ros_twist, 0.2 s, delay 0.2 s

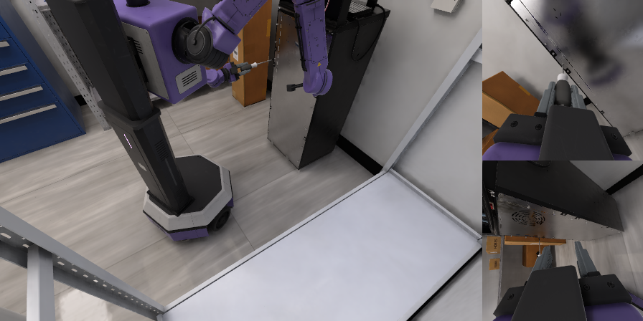R 440 -445 808, 80 32 -50, -21 -64 -74, 47. L 591 1 672, 92 -38 0, -25 -60 -76, 29. Base. Camera -403 -727 1312, 51 41 -76, 60 -80 -3

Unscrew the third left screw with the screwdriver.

right_twist: {linear: {x: 0.000, y: 0.000, z: 0.000}, angular: {x: 0.00, y: 0.00, z: 0.00}}
right_gripper: {position: 0.047}
left_twist: {linear: {x: 0.003, y: 0.003, z: -0.001}, angular: {x: -1.88, y: 0.78, z: -0.02}}
left_gripper: {position: 0.020}
cmd_vel: {linear: {x: 0.000, y: 0.000}, angular: {z: 0.00}}
